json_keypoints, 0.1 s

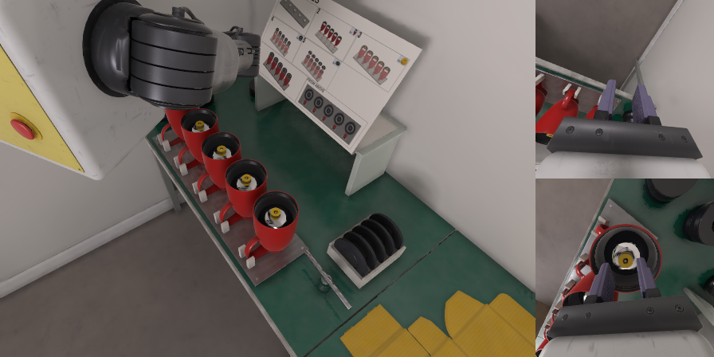R 488 167 993, -7 27 -96, 97 25 0, 36. L 170 330 1000, 0 0 -100, 23 97 0, 28. Base. Camera -267 -502 1691, 58 25 -78, 40 -92 0
{"right": {"points": [495.4, 135.0, 1108.5, 460.3, 160.2, 993.0, 514.8, 174.1, 993.2]}, "left": {"points": [169.9, 330.5, 1119.6, 175.5, 353.9, 999.6, 164.4, 307.0, 999.7]}, "base": [0.0, 0.0, 0.000]}

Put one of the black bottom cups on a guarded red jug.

{"right": {"points": [495.4, 135.3, 1110.3, 460.0, 160.2, 994.9, 514.5, 174.2, 995.0]}, "left": {"points": [169.6, 330.2, 1119.9, 175.1, 353.7, 999.9, 164.0, 306.8, 999.9]}}
